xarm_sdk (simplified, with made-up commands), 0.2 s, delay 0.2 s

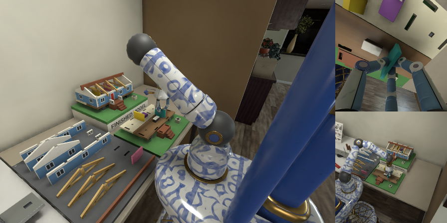R 418 -277 88, 0 1 -100, -1 -100 -1, 2, tips 0 -13 146, 6 5 144, -5 4 145. Base. Camera 27 415 558, 38 -77 -51, -88 -48 7
arm.set_servo_cartesian([417.5, -277.4, 88.1, -179.7, -0.1, -0.5])
arm.set_gripper_position(13)
arm.move_thumb(0.0, -12.5, 145.8)
arm.move_index(6.2, 4.6, 144.0)
arm.move_middle(-5.4, 4.4, 145.4)
base.move(0.0, 0.0, 0.0)

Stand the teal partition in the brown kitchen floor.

arm.set_servo_cartesian([417.1, -278.2, 78.5, -179.6, 0.0, -0.5])
arm.set_gripper_position(141)
arm.move_thumb(0.0, 14.0, 128.6)
arm.move_index(-11.8, -14.4, 126.9)
arm.move_middle(16.6, -19.6, 121.4)
